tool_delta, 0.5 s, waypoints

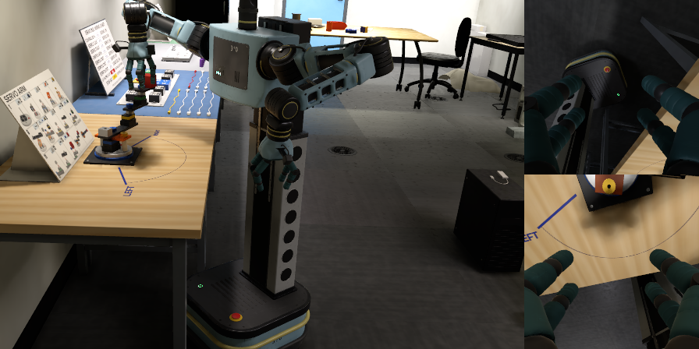R -373 400 1759, 8 100 -2, 22 1 98, 69, tips 19 -43 131, 19 43 131, -19 42 131, -19 -43 131. L 55 539 1300, -6 98 17, -95 0 -31, 54, tips 19 35 131, 19 -35 131, -19 -35 131, -19 35 131. Base. Camera 674, 2 37 93, 100 -6 0

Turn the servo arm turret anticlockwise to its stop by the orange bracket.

done
